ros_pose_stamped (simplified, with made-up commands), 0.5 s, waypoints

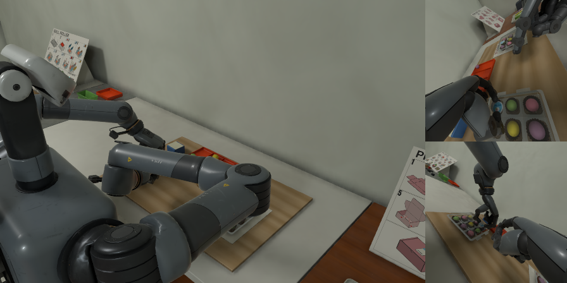R 394 220 87, 32 25 -91, 83 40 40, 0, tips 35 77 94, 30 110 120, 6 40 64, -13 38 59. L 511 346 42, 0 0 -100, -62 79 0, 9, tips 17 -28 107, 25 -63 109, 6 -44 69, -13 -42 61. Camera -87 -590 750, 60 63 -49, 72 -69 -1
right_pose: {position: {x: 0.3944, y: 0.2201, z: 0.0872}, orientation: {x: 0.513, y: 0.833, z: 0.194, w: 0.074}}
right_gripper: {position: 0.0000}
right_thumb: {thumb_x: 0.0354, thumb_y: 0.0774, thumb_z: 0.0944}
right_index: {index_x: 0.0295, index_y: 0.1102, index_z: 0.1203}
right_middle: {middle_x: 0.0056, middle_y: 0.0398, middle_z: 0.0644}
right_ring: {ring_x: -0.0131, ring_y: 0.0380, ring_z: 0.0591}
left_pose: {position: {x: 0.5106, y: 0.3459, z: 0.0422}, orientation: {x: 0.327, y: -0.945, z: -0.002, w: 0.001}}
left_gripper: {position: 0.0089}
left_thumb: {thumb_x: 0.0172, thumb_y: -0.0278, thumb_z: 0.1072}
left_index: {index_x: 0.0254, index_y: -0.0627, index_z: 0.1088}
left_middle: {middle_x: 0.0056, middle_y: -0.0439, middle_z: 0.0691}
left_ring: {ring_x: -0.0133, ring_y: -0.0415, ring_z: 0.0614}

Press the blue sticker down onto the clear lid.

right_pose: {position: {x: 0.4042, y: 0.2383, z: 0.0739}, orientation: {x: 0.499, y: 0.841, z: 0.195, w: 0.071}}
right_thumb: {thumb_x: 0.0349, thumb_y: 0.0768, thumb_z: 0.0944}
right_index: {index_x: 0.0297, index_y: 0.1108, index_z: 0.1198}
right_middle: {middle_x: 0.0056, middle_y: 0.0399, middle_z: 0.0643}
right_ring: {ring_x: -0.0129, ring_y: 0.0381, ring_z: 0.0590}
left_pose: {position: {x: 0.5097, y: 0.3458, z: 0.0412}, orientation: {x: 0.327, y: -0.945, z: -0.002, w: 0.001}}
left_gripper: {position: 0.0069}
left_thumb: {thumb_x: 0.0173, thumb_y: -0.0288, thumb_z: 0.1064}
left_index: {index_x: 0.0254, index_y: -0.0606, index_z: 0.1080}
left_middle: {middle_x: 0.0056, middle_y: -0.0439, middle_z: 0.0686}
left_ring: {ring_x: -0.0134, ring_y: -0.0415, ring_z: 0.0615}
